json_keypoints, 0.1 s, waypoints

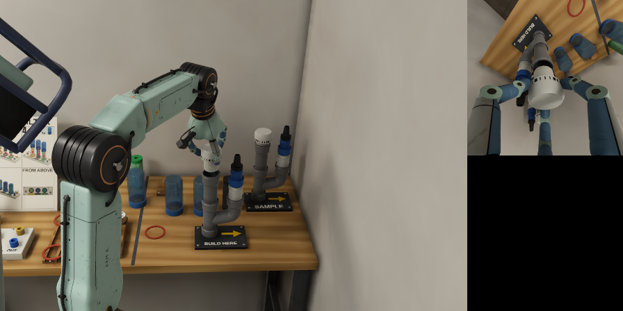R 470 -61 298, 36 -3 -93, 73 64 26, 52, tips 0 -34 146, 30 18 147, -28 16 146. Base. Camera -528 -415 896, 83 24 -50, 30 -95 4
{"arm": {"points": [427.0, -57.2, 409.7, 444.1, -83.8, 288.5, 496.1, -38.2, 307.0], "thumb": [0.0, -34.2, 146.3], "index": [30.5, 17.5, 146.7], "middle": [-27.8, 15.7, 146.4]}, "base": [0.0, 0.0, 0.000]}

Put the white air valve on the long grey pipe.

{"arm": {"points": [426.8, -57.2, 404.7, 448.9, -79.4, 285.3, 490.8, -42.6, 300.1], "thumb": [0.0, -23.0, 143.3], "index": [16.2, 7.9, 141.7], "middle": [-15.8, 9.1, 142.1]}, "base": [0.0, 0.2, 0.000]}
